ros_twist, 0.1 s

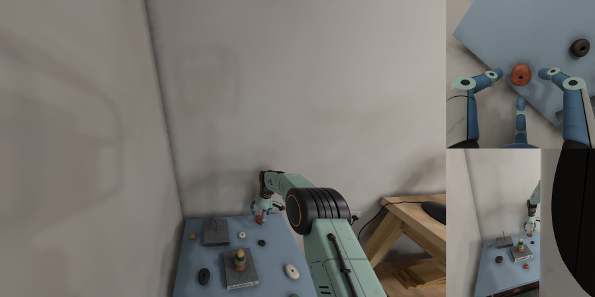R 629 2 852, 2 1 -100, -41 91 0, 68, tips 0 -42 147, 36 21 147, -36 21 147. Base. Camera 65 210 1535, 90 0 -44, 0 -100 0

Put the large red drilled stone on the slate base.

twist: {linear: {x: 0.003, y: 0.005, z: -0.003}, angular: {x: 0.00, y: -0.01, z: 0.10}}
gripper: {position: 0.068}
thumb: {thumb_x: 0.000, thumb_y: 0.000, thumb_z: 0.000}
index: {index_x: 0.000, index_y: 0.000, index_z: 0.000}
middle: {middle_x: 0.000, middle_y: 0.000, middle_z: 0.000}
cmd_vel: {linear: {x: 0.000, y: 0.000}, angular: {z: 0.00}}
